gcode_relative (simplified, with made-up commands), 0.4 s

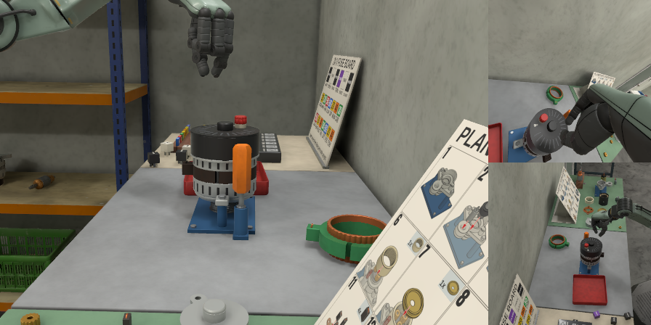R 585 -149 282, 0 0 -100, 28 -96 0, 3, tips 20 39 147, 22 71 148, 8 53 88, -13 49 78. Base. Camera 238 -950 323, 45 86 -25, 89 -46 2

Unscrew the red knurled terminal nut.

G91 G1 X5.8 Y-2.7 Z-4.8 A0.0 B0.0 C-3.0 S15.5
M100 (thumb) 0.2 1.3 0.2
